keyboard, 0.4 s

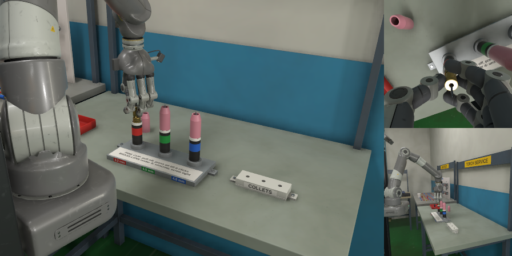R -155 420 1072, 1 100 0, 57 -1 -82, 14, tips 0 -15 174, 30 3 171, 0 23 181, -30 3 171. Camera 570, 1 41 91, 100 -3 0

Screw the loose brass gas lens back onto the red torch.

> d3 f1 e44 x14 thumb 0 -3 3 index 0 0 1 ring 0 0 1
